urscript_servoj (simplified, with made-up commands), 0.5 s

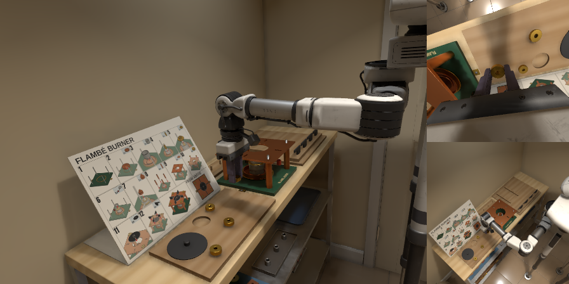R joints -97 94 87 103 86 92 -4, 594 359 106, 0 0 -100, 4 100 0, 28. Torso joints 668. Base. Camera 176 1033 482, 56 -77 -31, -82 -56 -10
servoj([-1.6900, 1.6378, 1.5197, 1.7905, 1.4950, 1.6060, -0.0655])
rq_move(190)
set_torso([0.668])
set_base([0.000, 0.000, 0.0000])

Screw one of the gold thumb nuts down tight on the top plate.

servoj([-1.5468, 1.7318, 1.5016, 1.7683, 1.3971, 1.6037, -1.1606])
rq_move(255)
